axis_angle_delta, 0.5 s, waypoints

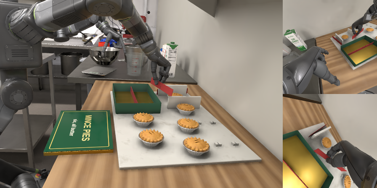R 481 -410 115, -12 -12 -99, 97 -20 -9, 0, tips 15 41 125, 24 54 126, 7 54 125, -10 42 58, -22 41 52. L 473 -54 200, -24 -35 -91, -83 56 1, 72, tips 16 12 123, 16 -106 124, 6 -44 75, -10 -40 66, -22 -39 60. Base. Camera -175 -1083 375, 61 72 -33, 78 -62 7

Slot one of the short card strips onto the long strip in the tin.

right position: -3.1 1.1 -0.1; rotation: 0.05 -0.16 0.99 22.1; thumb: 0.1 0.5 -0.2; index: -0.1 -0.3 -0.1; middle: -0.1 -0.3 -0.1; ring: 0.0 -0.1 0.2; little: 0.0 0.0 0.2
left position: 0.0 0.0 0.0; gripper: 7.1; thumb: 0.0 0.0 0.0; index: 0.0 0.0 0.0; middle: 0.0 0.0 0.0; ring: 0.0 0.0 0.0; little: 0.0 0.0 0.0
base: 0.0 0.0 0.0
